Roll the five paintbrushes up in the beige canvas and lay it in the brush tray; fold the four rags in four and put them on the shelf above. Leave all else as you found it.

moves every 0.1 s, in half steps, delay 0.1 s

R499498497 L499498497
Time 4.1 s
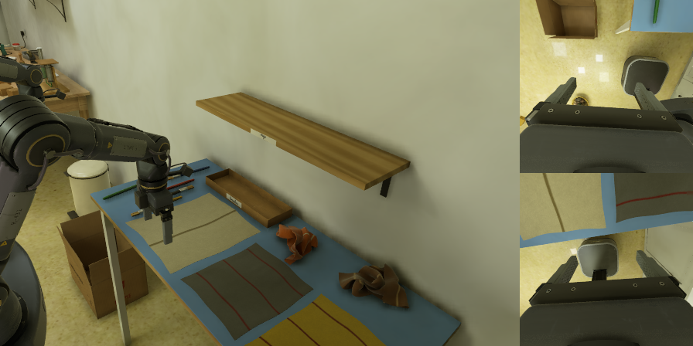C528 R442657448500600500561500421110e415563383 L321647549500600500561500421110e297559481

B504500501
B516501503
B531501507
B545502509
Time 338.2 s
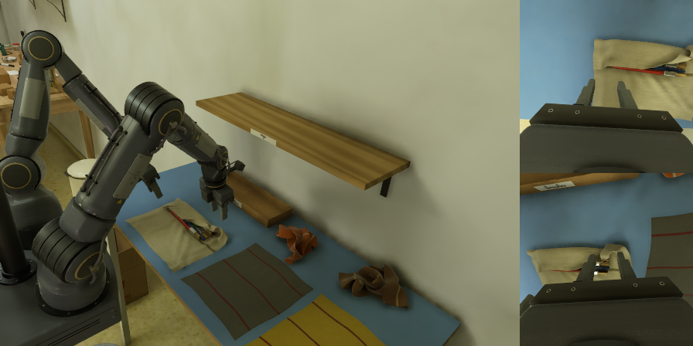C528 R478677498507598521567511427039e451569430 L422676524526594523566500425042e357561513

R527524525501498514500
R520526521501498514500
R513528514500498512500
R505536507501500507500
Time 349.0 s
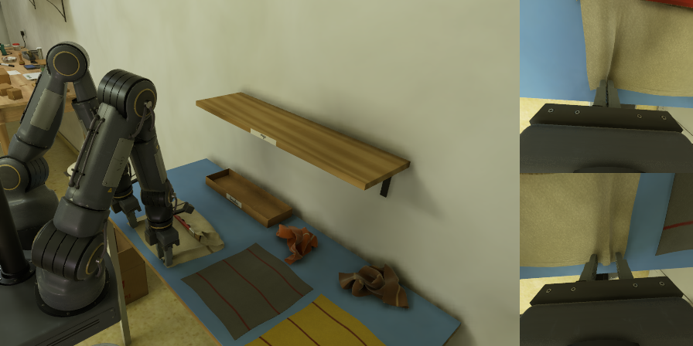C528 R441697465502600502566500425027e436565439 L407697505513598512566500425002e379564500

R497508501500500500490
R497508501500500500490
R497508501500500500495
R497508501500500500493
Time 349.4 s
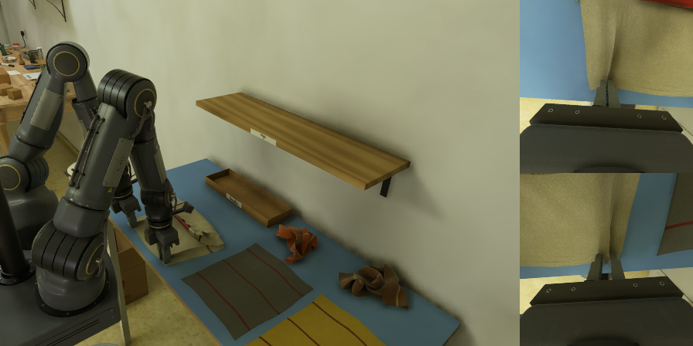C528 R441697466502600502566500425013e436565439 L407697505513598512566500425002e379564500

R497508501500500500494
hold
R497508501
hold
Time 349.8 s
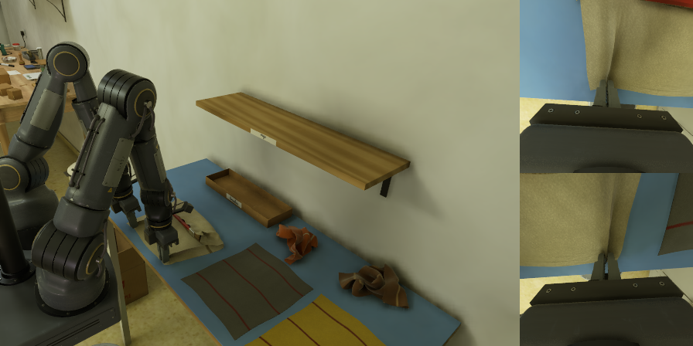C528 R440697466502600502566500425005e436565439 L407697505513598512566500425002e380564500

hold
hold
hold
hold
hold
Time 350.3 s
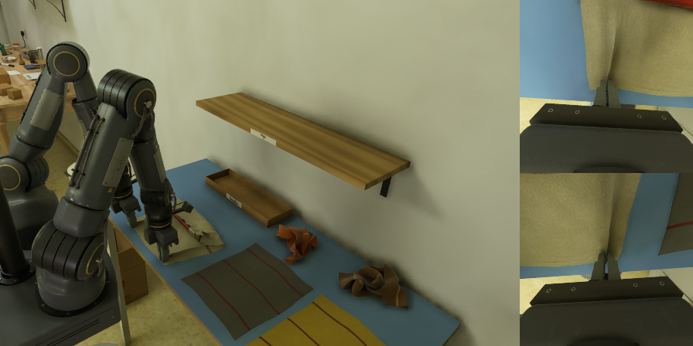C528 R440697466502600502566500425005e435565440 L407697505513598512566500425002e379564500

R506486506505500496500 L509490505498500503500
R515466511507500492500 L515470511495500504500
R521452516508500491495 L520454518495500504500
R524450518508500491500 L522450517495500504500
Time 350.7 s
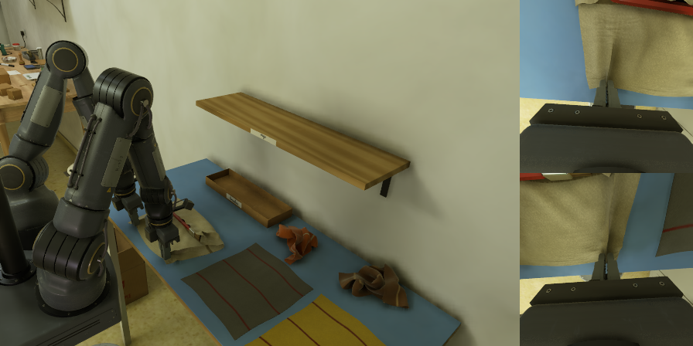C528 R442694467505600505566500425004e433563436 L409694506511599510566500425002e374564508

R534446526 L532448525495500504500
R542446535500500500500 L540446534495500504500
R550454542498500503500 L549452544
R556462547495500504500 L555460549498500503500
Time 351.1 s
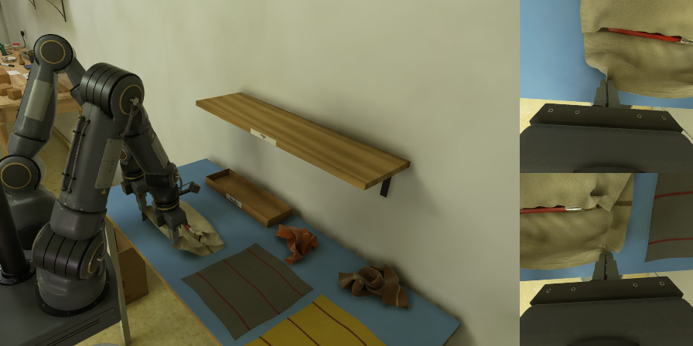C528 R448684472509599508566500425002e433559427 L414685511509599507566500425002e363563516

R558476551495500504500 L558476551497500505500
R559490554495500504500 L560490552495500504500
R561498555497500505500 L561498555495500504500
R558502551497500505500 L560502552495500504500
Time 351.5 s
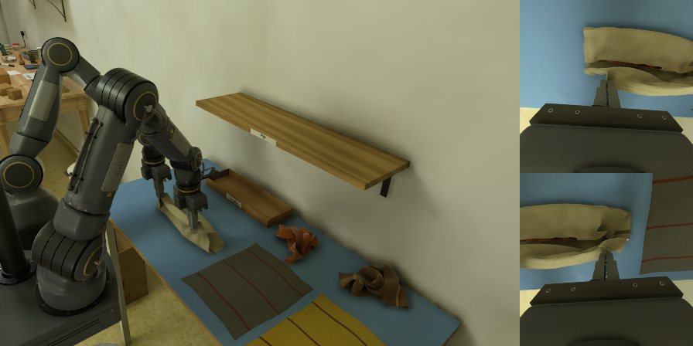C528 R461677484505600504566500425002e440563430 L428678523505600504566500425002e366567521

R556512547495500504500 L556512547497500505500
R549524544495500504500 L547524543497500505500
R543532538497500505500 L542532540495500504500
R539534533497500505500 L539534536496500503500
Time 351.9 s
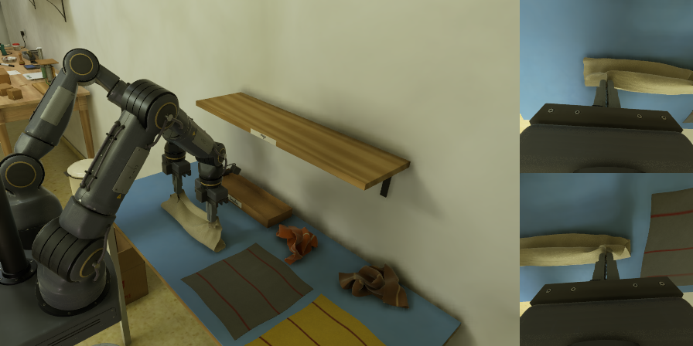C528 R473680495501600500566500425002e447571440 L439680533500600501566500425002e376575527

R533528528 L534528529498500503500
R527518525497500501500 L527518525
R524510523499500502500 L523510520499500502500
R521508519499500502500 L521508519
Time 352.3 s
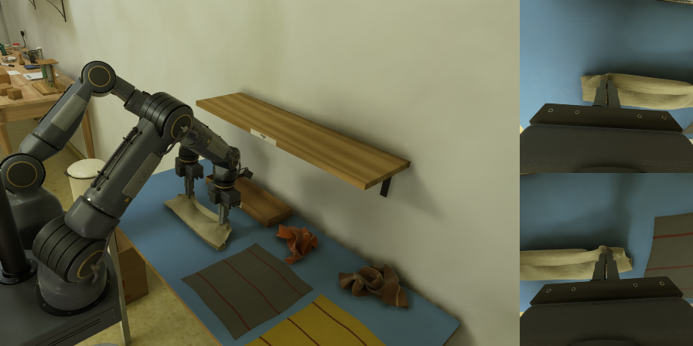C528 R480686500498600499566500425002e453579447 L447686540498600498566500425002e384584531

R519508515499500502500 L519508515497500501500
R514504512 L514504512
R508502507499500502500
L502500501500500500500
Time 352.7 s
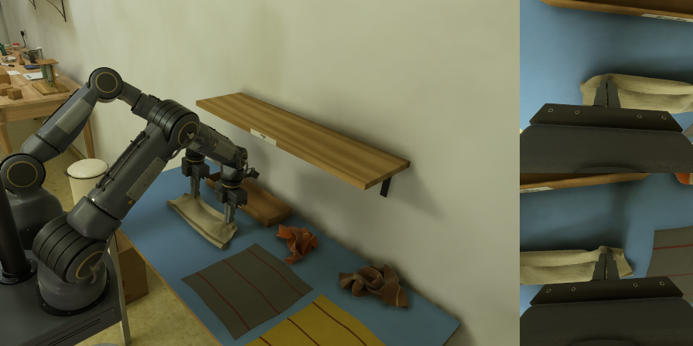C528 R485688505496600497566500425002e456584450 L451688544497600497566500425002e387588533

hold
hold
hold
hold
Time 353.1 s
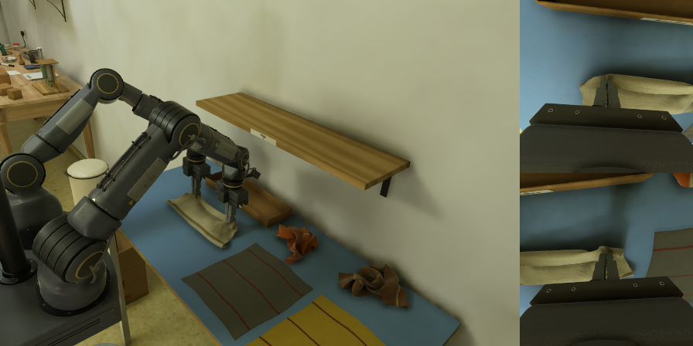C528 R485688505496600497566500425002e456584451 L452688544497600497566500425002e388589533

hold
R497492496501500498500 L496492495
R494486494 L494486494
R492486493501500498500 L492486493503500499500
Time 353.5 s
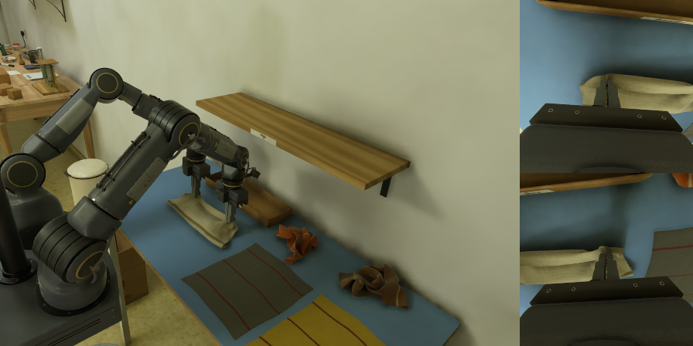C528 R485687505496600497566500425002e456584450 L451687544497600497566500425002e387589533

R494490494501500498510 L494488494504500497510
R496492495502500497507 L496490495502500497507
R497494496502500497515 L497494496501500498516
R497494498 L497496498501500498500
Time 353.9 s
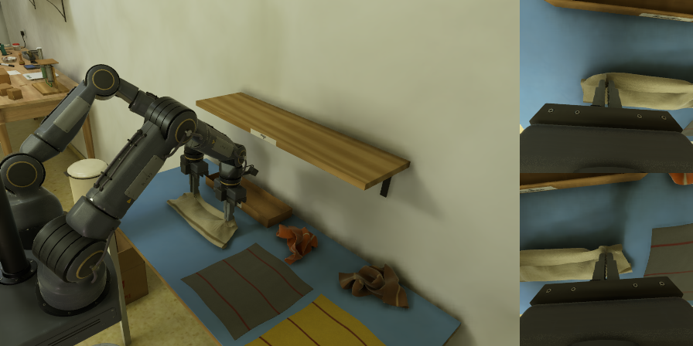C528 R484685504498600498566500425002e454581449 L450685543498600498566500425011e386586532

R497494498503502499524 L497496498504500497514
R497494496504500497500 L497494498
R496494495502498497512 L497492496502502497504
R495488493503492495500 L494486494505508496500
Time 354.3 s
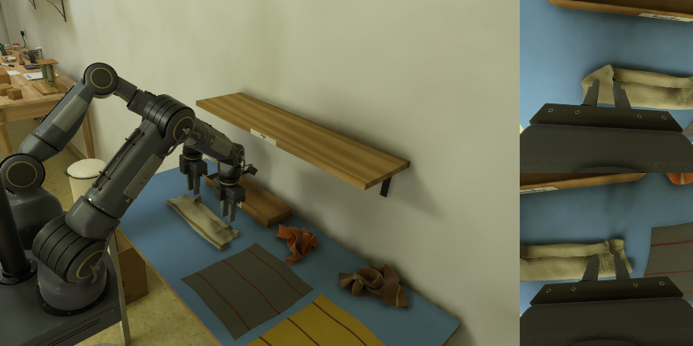C528 R484684504499600500566500425026e454580448 L450684543499600500566500425026e385584531

R492480489507486492503 L488480493507514492500
R494472483508482491500 L483472493508518493500
R491468479507482492503 L480468495508520493505
R494472478505480491500 L480472495508520493500
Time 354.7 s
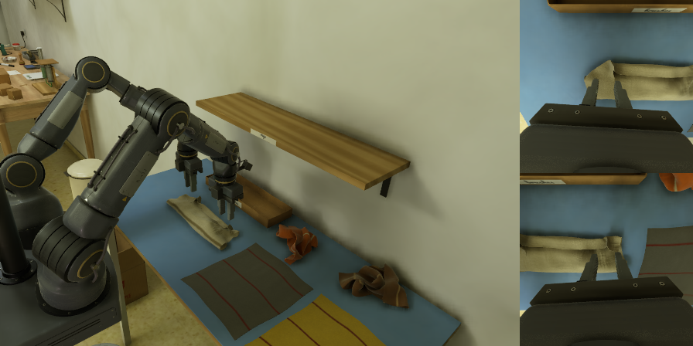C528 R483680501505600504574499432034e451575443 L448680542504600504558501418034e380580529

R494478478505480491505 L480480495507520492505
R495488481503474495500 L481488496505526496500
R495496484499468497505 L483494497502532501505e481502514
R498500483497464501500 L486498497501536503500
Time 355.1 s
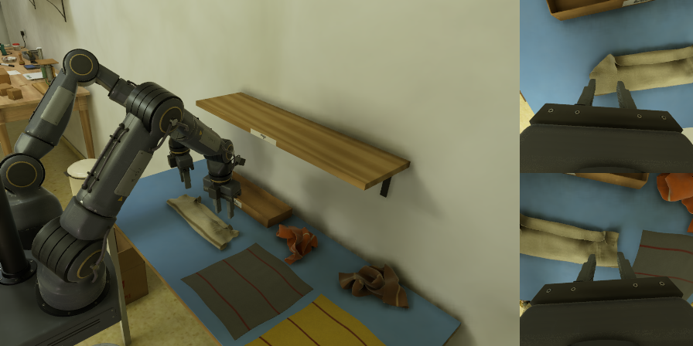C528 R482676497508599508584497446044e450570436 L444676541509599508543503410044e374575528

R498500483496462503505 L485500498500536504505
R498498483496464500500 L486500497500536504500
R497500485496464500505 L485500498500536504505
R496500486497464501500 L485500498501536503500
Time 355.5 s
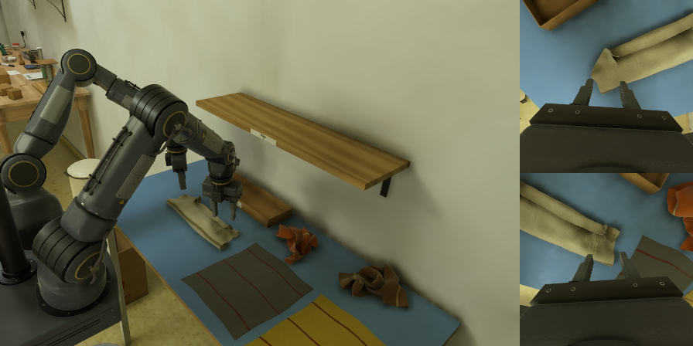C528 R482676494506600507596496471054e452570433 L441677541508600505517504401054e370576531

R500500484497462501505 L487500499501538503505
R500500484497462501500 L487500499500538504500
R497502485497464501505 L485502498498536503505
R499504486496464500500 L485504498499536502500
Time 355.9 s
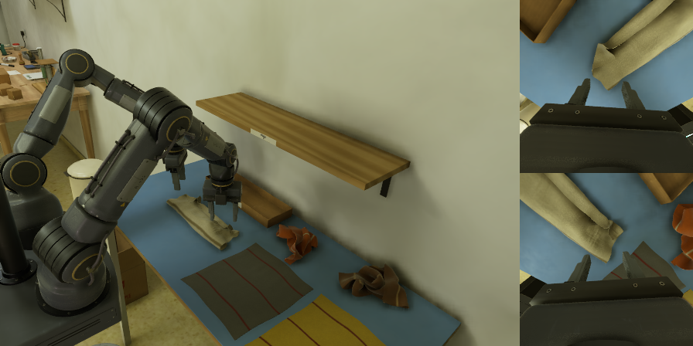C528 R482677491503600506600497498064e455571430 L438677541506600503489504401064e368577534

R499502486496464500505 L487504499501536503505
R502504485497464501500 L487502502500536504500
R502504485497464501505 L488504500500536504505
R502506485496464500500 L487506502501536503500
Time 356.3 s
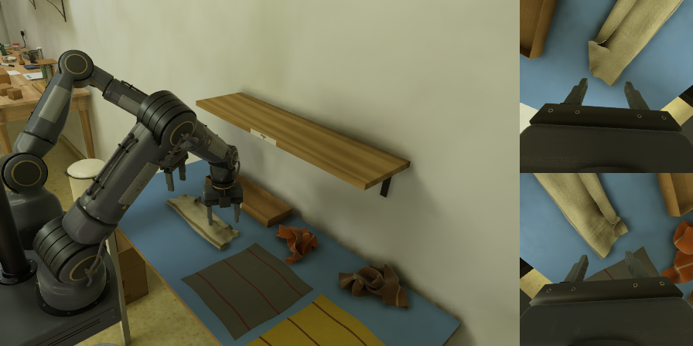C528 R482678489502600505598497522069e457572427 L436678541505600501466503406069e366578536

R501506487496464500505 L487506502501536503505
R501508487497464501500 L489506503501536503500
R502508488497464501505 L489508503500536504505
R502510488497464501500 L489510503500536504500
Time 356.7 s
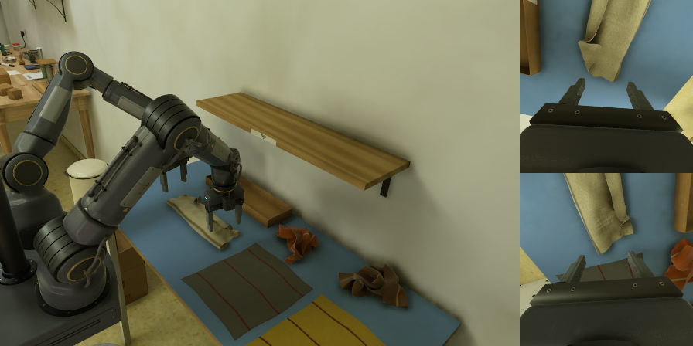C528 R482679486501600502588498547079e460573426 L434679542503600501442502419079e365580538

R504510489497466501500 L491510504501534503500
R502506492497478501500 L495508502499522502500
R500502496 L497502498500508500500
hold
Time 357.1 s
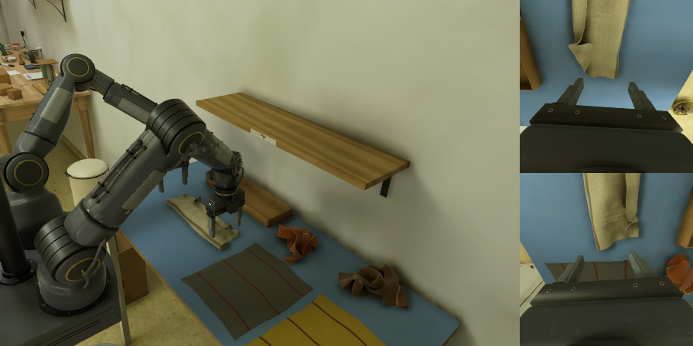C528 R483681484500600500575500567084e462575425 L432682543500600500425500434084e365582540

hold
R496498519501502498483 L519500490501498498483
R493500537502500497466 L540500481501500498467
R492502543502500497500 L548502476504500497500e537518500
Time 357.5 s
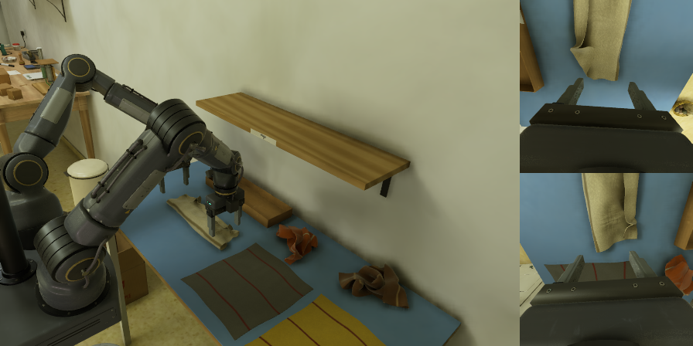C528 R483681487500600500575499566084e462575426 L435681541501600500425501434084e366582540

R493502537504500497460 L542502478504500497460e533516498
R492502535504500497460 L538502482502500497467
R492504530504500497460 L532504484502500497464
R495506525502500497460 L526506487
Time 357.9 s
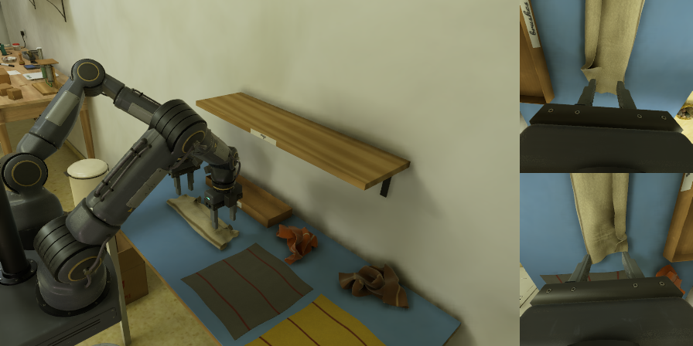C528 R482682495502600502575497566050e462577432 L444682538503600502425503434031e373585539

R495506520502500497460 L522506489504500497476
R497508514504500497472 L517508494505500496500
R500510509504500497500 L512510495
R500518504 L504516497
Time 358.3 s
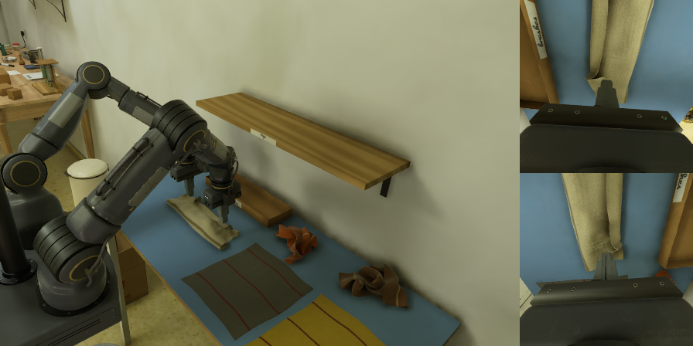C528 R481684499504600504575494566000e462579435 L449684536505600505425507434000e377586538

R501526503501500498500 L500522500
R500530500 L500528500
R500530500 L502528501
R503524502 L504522505
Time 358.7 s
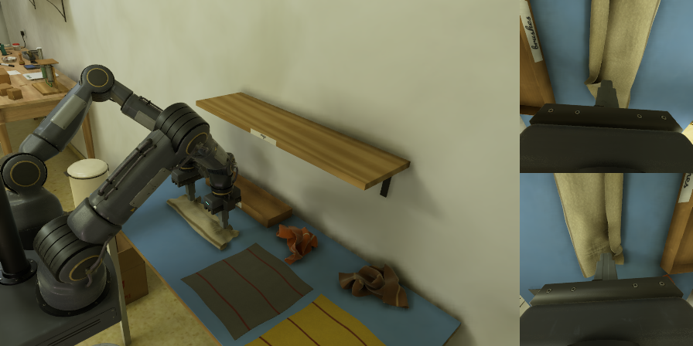C528 R481690500505600505575493566000e463581438 L449689536505600505425507434000e380589538

R509516505 L506516510
R513512510 L508512514
R515510511 L511510518
R516508512 L511510522
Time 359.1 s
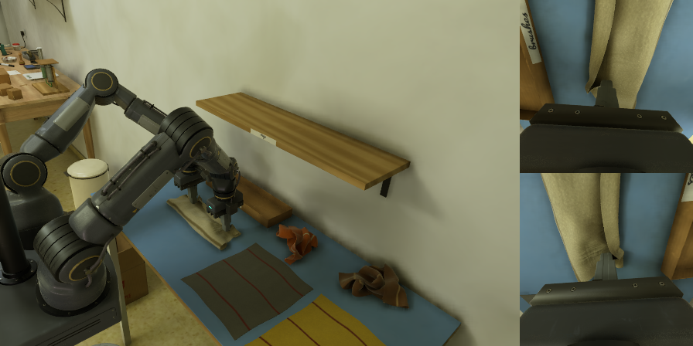C528 R484694501505600505575493566000e464584440 L451693538505600505425507434000e382592539

R518506513 L511510522
R520504513 L510506524
R522504514 L510504526501500498500
R523502515501500498500 L511502529502500497500
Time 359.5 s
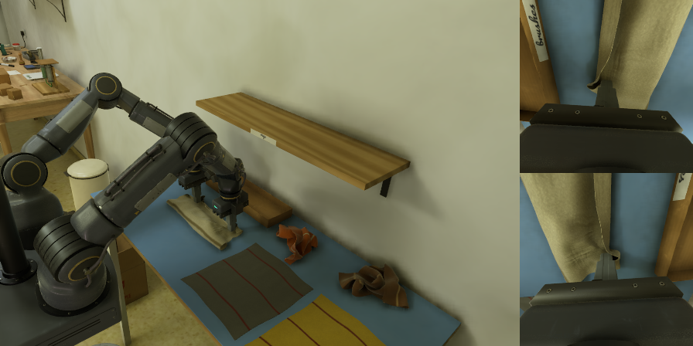C528 R487695504505600505575493566000e466588442 L453695543505600504425507434000e383595541

R525502516505500496500 L512502532505500496500
R530500517506500494500 L513502535505500496500
R531498515505500496500 L513500535505500496500
R524498511503500495500 L508500530505500496500
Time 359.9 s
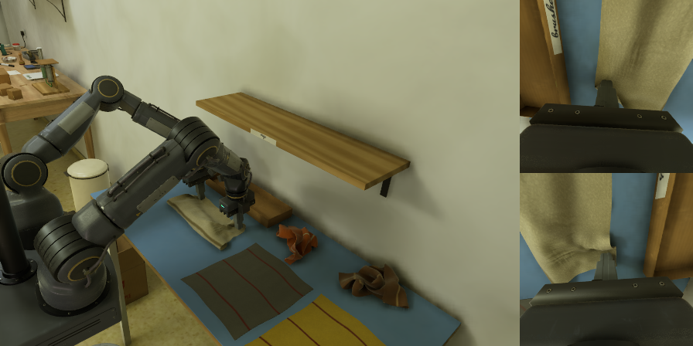C528 R494696508508599507575489566000e467591444 L456696551508599507425510434000e384598542

R516496504503500495510 L501496523503500495510
R508488493 L491486516503500495500
R505476482503500499520 L482476508502500497520
R499464474 L472464500
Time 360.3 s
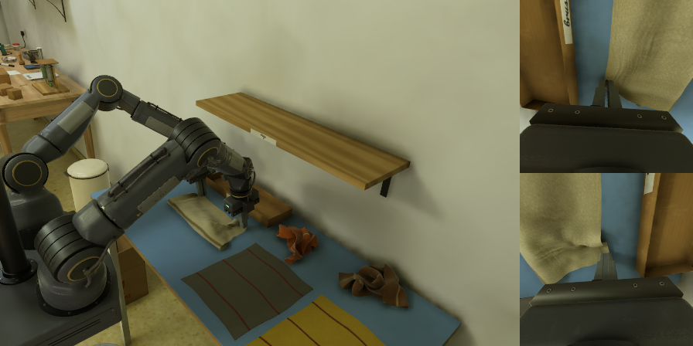C528 R497694508510599509574487566002e468591443 L456694555511599509426514435012e382598543

R494454467501500498521 L468454496500500500511
R487458465 L469458490
R487466465499500502512 L468466487499500502512
R485478466495500504500 L469478485498500503500
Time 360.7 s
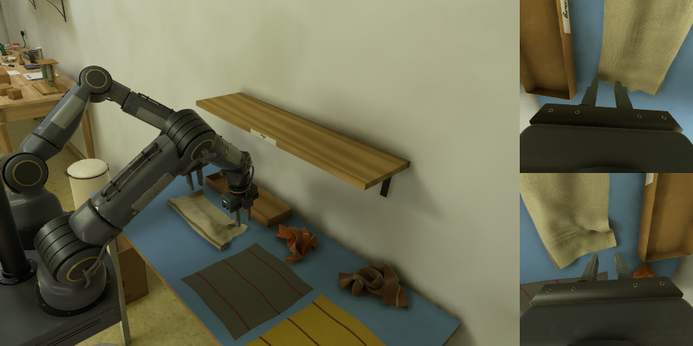C528 R496686502511599510574486566037e466584437 L450686554511599509426514435037e376591542

R482488467494500506513 L470488483494500506513
R476494468494500506500 L468494480493500508500e485498506
R475494467494500506513 L467494477493500508513
R471494465493500508500 L465494473494500506500
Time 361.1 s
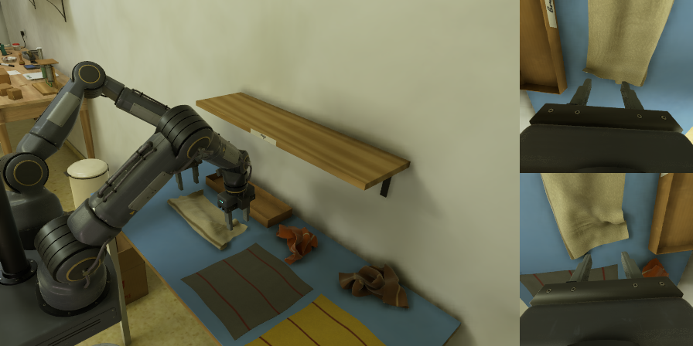C528 R492684495507600506575491566062e465580432 L443684551507600506425509434062e371588542

R470496463493500508512 L462496470493500508512
R466498463493500508500 L461498467493500508500
R465498464493500508500 L463498468493500508500
R478498478 L475498479
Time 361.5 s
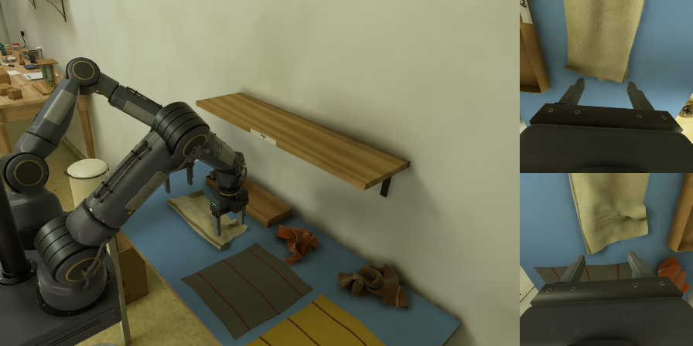C528 R486683487501600501575498566080e464577428 L436683545501600501425502434080e368585541

hold
hold
R498498499
R497502498 L499502497
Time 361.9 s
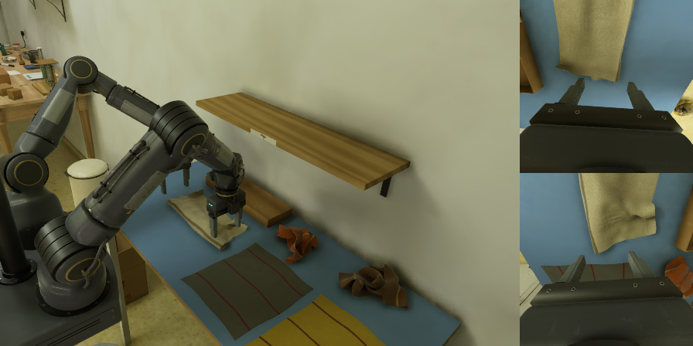C528 R484683486500600500575500566080e463577427 L434683543500600500425500434080e366584541

R496522500 L501522498
R493544501500500500496 L501542498
R492550502 L503550499
R492544502500500500494 L501544498
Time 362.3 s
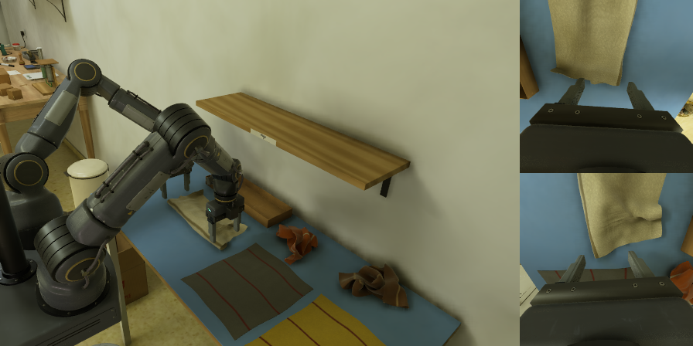C528 R483689486500600500575500566080e464578429 L434689543500600500425500434080e368586542

R494536503 L501536498
R495528502 L499528497
R495518502 L499518497
R495512502500500500490 L499510497500500500490
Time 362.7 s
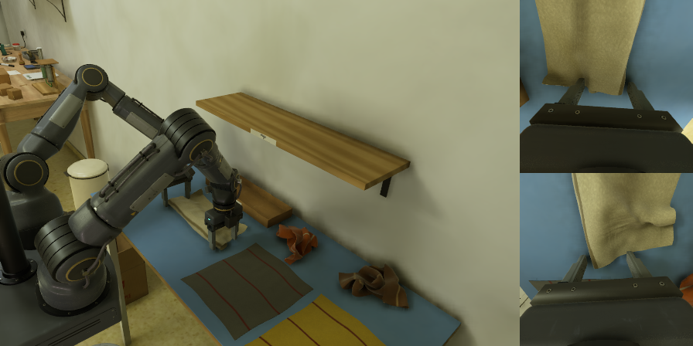C528 R482697487500600500575500566074e466582433 L435697543500600500425500434080e372590544

R497504501502500501500 L501504498498500499500
R498502499503500502492 L501502498497500496480
R498502499503500504500 L499502497497500496500
R497500498503500504490 L499502497497500498477
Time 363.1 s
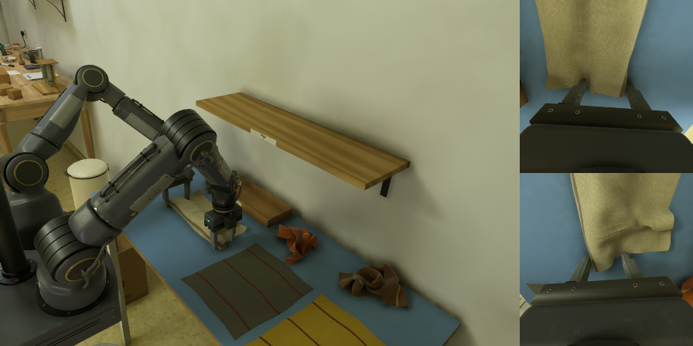C528 R482697487499600502575499566056e467583433 L435697543502600499425501434066e372591544

R496500500503500504500 L497502496494500499500
R496500500504500505490 L497502496495500497490
R496500500504500505490 L497502496495500497500
R497500498503500504490 L497502496497500498490
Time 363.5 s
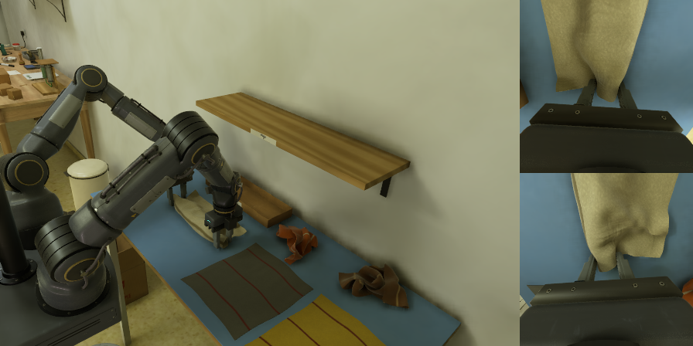C528 R481697488496600504575500566036e468583432 L435697543504600497425501434040e371591545

R498500499503500504490 L497502496497500498500
R498500499503500504492 L497502496494500499490
R497500501503500502500 L498502495494500499500
R497500501503500502490 L497502496495500497490
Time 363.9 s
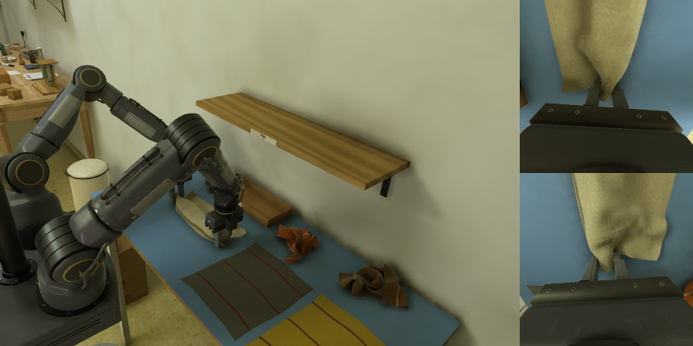C528 R481697488494600507575500566026e469584430 L435697542506600494425500434021e369592546

R497500501504500505500 L497502496495500497490
R498500499504500505492 L497502496495500497494
R497500501503500502492 L499502497497500498494
R496500500503500502495 L497502496497500498500
